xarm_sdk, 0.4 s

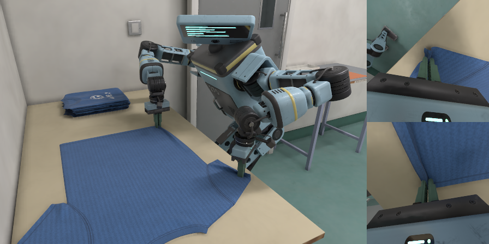R 459 12 15, 0 0 -100, 100 6 0, 5. L 315 516 15, 0 0 -100, 79 61 0, 4. Base. Camera 817 1173 572, -36 -84 -41, -92 39 0
right.set_servo_cartesian([458.7, 12.4, 14.5, -179.9, -0.2, 93.7])
right.set_gripper_position(38)
left.set_servo_cartesian([315.1, 515.6, 14.5, 180.0, 0.3, 127.7])
left.set_gripper_position(31)
base.move(0.0, 0.0, 0.0)

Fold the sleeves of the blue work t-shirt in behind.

right.set_servo_cartesian([461.9, 12.4, 11.7, -180.0, 0.0, 93.7])
right.set_gripper_position(0)
left.set_servo_cartesian([317.0, 517.3, 11.5, 179.9, 0.2, 127.6])
left.set_gripper_position(42)
